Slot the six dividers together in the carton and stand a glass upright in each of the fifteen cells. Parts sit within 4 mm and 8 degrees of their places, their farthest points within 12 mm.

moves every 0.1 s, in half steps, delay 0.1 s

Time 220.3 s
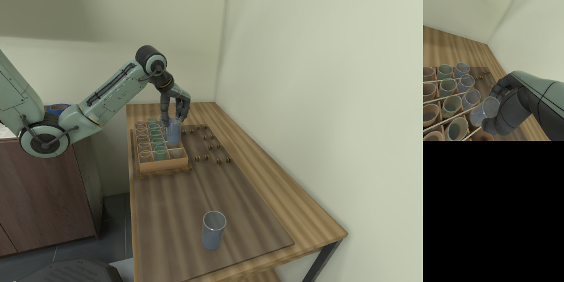C530 R474585436500600500553500585052t520519649i531590650m508590650r487551567e399573371

R500508500
R500502500
hold
R500500500
R500500500
hold
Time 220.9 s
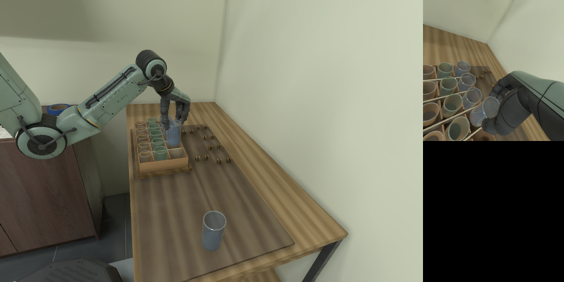C530 R474587436500600500553500585052t520519649i531590650m508590650r487551567e398574370

hold
R500508500
R502518498
R502528498
R500536500
R498548500
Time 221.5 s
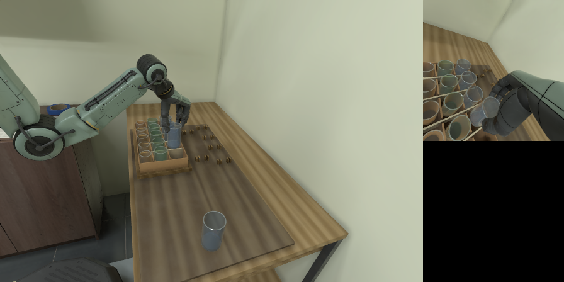C530 R474592436500600500553500585052t520519649i531590650m508590650r487551567e396574369

R500552500
R500544498
R500530498
R500514500
R500506500
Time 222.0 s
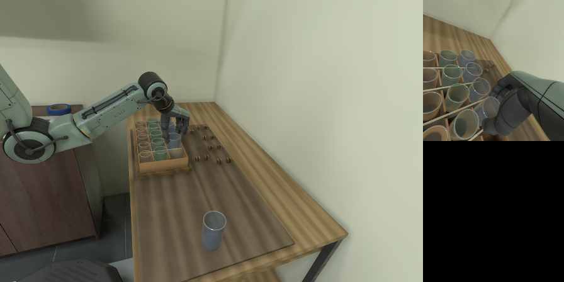C530 R474603436500600500553500585052t520519649i531590650m508590650r487551567e393576367

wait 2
Rt501508499i499496499m500496499
Rt500503500i500499500m500499500
R500504500500502500500t500499500i500501500m500501500
R500502500500504500500
R500502500500504500500t500499500i500501500m500501500
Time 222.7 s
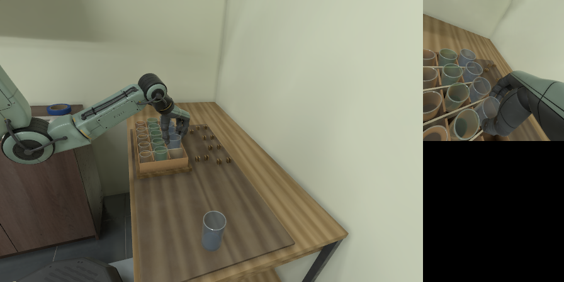C530 R474603436500600500554500584054t520518649i531591650m508591650r487551567e392576366

R500500500t500499500i500501500m500501500
R498490500t500497500i500503500m500503500
R498476500t500494500i500507500m500507500r500499503
R502454498500502500500i500507500m500507500r500497507
R505440492500504500500t500497500r500497508
